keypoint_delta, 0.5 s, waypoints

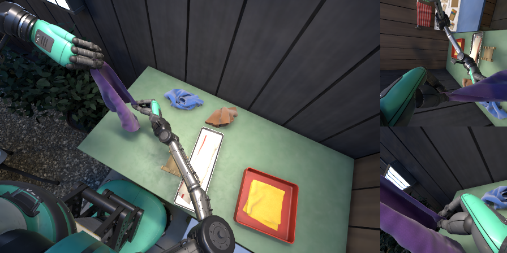R -193 617 386, -91 28 30, 32 0 95, 0, tips 16 43 125, 25 50 126, 4 50 126, -13 47 122, -28 49 109. L -247 378 371, 52 74 42, -66 5 75, 0, tips 11 -43 125, 18 -51 126, 3 -50 127, -13 -47 121, -27 -49 109. Base. Camera 1560, 5 90 43, 100 -5 0

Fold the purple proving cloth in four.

R525476514504527453495525455t502524490i495486495m501493496r500500500l500500500 L490509505493496514495497515t506474489i502515494m501509495r500500500l500500500 B500500500
